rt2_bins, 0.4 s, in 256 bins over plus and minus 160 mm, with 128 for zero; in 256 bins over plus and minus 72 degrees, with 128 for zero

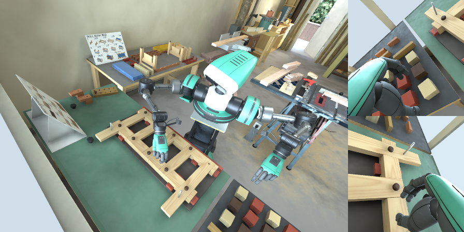R 577 -132 96, 2 -1 -100, 77 64 1, 31, tips 15 23 124, 24 69 125, 7 69 125, -10 41 66, -22 39 60. L 464 338 171, 2 0 -100, -96 28 -1, 67, tips 15 -6 124, 24 -88 125, 6 -88 125, -10 -40 66, -22 -39 60. Base. Camera 1078 53 849, -72 -24 -65, -44 89 16

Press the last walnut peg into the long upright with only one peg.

0 101 57 128 128 128 106 173 128 128 128 128 128 128 128 128 128 128 128 128 128 128 128 128 128 128 128 128 128 77 128 128 128 128 128 128 128 128 128 128 128 128 128 128 128 128 128 128
